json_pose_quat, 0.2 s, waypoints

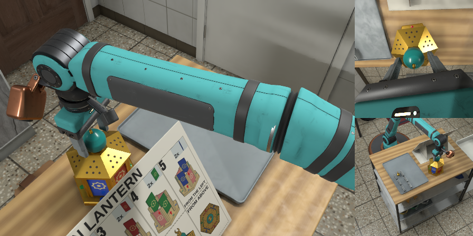R 741 400 979, 0 0 -100, -50 86 0, 68. Base. Camera 259 492 1581, 54 -35 -77, -56 -83 -2
{"arm": {"position": [0.741, 0.400, 0.979], "rotation": [0.001, 0.260, -0.966, 0.001], "gripper": 0.068}, "base": [0.000, 0.000, 0.000]}

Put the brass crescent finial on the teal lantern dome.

{"arm": {"position": [0.741, 0.400, 0.978]}}
